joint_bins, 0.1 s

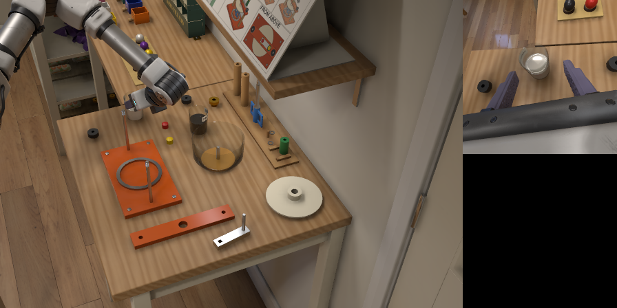R joints -56 110 115 116 102 106 23, 643 209 81, -14 76 -64, 98 19 1, 72. Torso joints 664. Base. Camera 347 -1037 1028, 30 68 -67, 92 -40 2

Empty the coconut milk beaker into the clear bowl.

126 128 129 130 130 127 127 167 128 128 128 128
